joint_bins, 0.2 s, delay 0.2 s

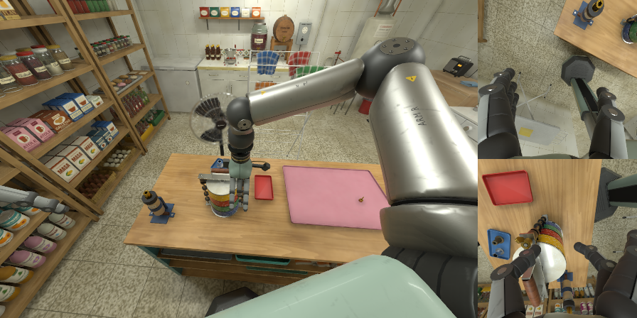R joints 115 28 -117 114 -68 14 13, 475 -128 255, 0 -1 -100, -94 35 0, 54, tips 0 -37 145, 23 102 129, 0 35 146, -23 103 129. L joints -3 134 17 124 -71 42 -131, 392 371 446, 0 0 -100, 0 -100 0, 126, tips 0 76 145, 23 -74 147, 0 -74 147, -23 -74 147. Torso joints 886. Base. Head -16 45. Camera 132 -22 755, 68 -20 -71, -28 -96 0

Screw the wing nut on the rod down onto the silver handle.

128 132 125 123 128 129 119 108 128 127 128 128 128 128 128 128 128 128 128 128 128 128 128 128 128 128 128 255 128 128 128 128 128 128 128 128 128 128 128 128 128 128 128 128 128 128
